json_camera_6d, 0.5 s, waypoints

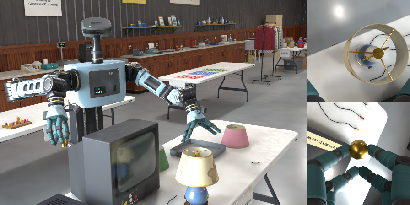R -348 143 1314, 15 94 -30, -11 -28 -95, 20, tips 19 -18 130, 19 18 131, -19 6 127, -19 -5 127. L 226 166 1651, 30 92 -25, -85 14 -51, 112, tips 19 95 113, 19 -94 113, -19 -94 113, -19 94 113. Base. Camera 857, -2 -98 -22
{"right": {"position": [-0.348, 0.143, 1.314], "rotation": [0.982, -0.176, -0.065, -0.113, -0.282, -0.953], "gripper": 0.020, "thumb": [0.019, -0.018, 0.130], "index": [0.019, 0.018, 0.131], "middle": [-0.019, 0.006, 0.127], "ring": [-0.019, -0.005, 0.127]}, "left": {"position": [0.226, 0.166, 1.651], "rotation": [0.438, -0.369, -0.820, -0.847, 0.136, -0.514], "gripper": 0.112, "thumb": [0.019, 0.095, 0.113], "index": [0.019, -0.094, 0.113], "middle": [-0.019, -0.094, 0.113], "ring": [-0.019, 0.094, 0.113]}, "base": [0.000, 0.000, 0.000]}

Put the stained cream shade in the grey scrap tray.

{"right": {"position": [-0.348, 0.142, 1.314], "rotation": [0.982, -0.175, -0.065, -0.114, -0.283, -0.952], "gripper": 0.006, "thumb": [0.019, -0.004, 0.125], "index": [0.019, -0.006, 0.120], "middle": [-0.019, -0.005, 0.121], "ring": [-0.019, 0.005, 0.121]}, "left": {"position": [0.226, 0.166, 1.651], "rotation": [0.431, -0.376, -0.821, -0.853, 0.128, -0.506], "gripper": 0.112, "thumb": [0.019, 0.095, 0.113], "index": [0.019, -0.094, 0.113], "middle": [-0.019, -0.094, 0.113], "ring": [-0.019, 0.094, 0.113]}, "base": [-0.001, -0.006, -0.045]}
